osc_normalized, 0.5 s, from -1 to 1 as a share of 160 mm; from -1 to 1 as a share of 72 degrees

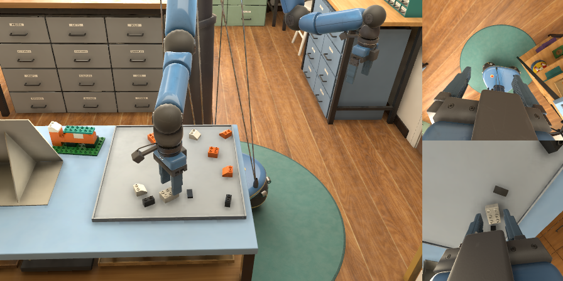R 480 -606 914, 0 0 -100, 100 -8 0, 48. L 551 217 1007, 0 0 -100, 0 -100 0, 94. Base. Camera 1158 -1092 1698, -58 55 -60, 67 74 2

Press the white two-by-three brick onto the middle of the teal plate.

[-0.004, 0.006, -0.148, 0.001, 0.001, 0.000, 0.54, 0.000, 0.000, 0.000, 0.000, 0.000, 0.000, -1.00, 0.000, 0.000, 0.000]
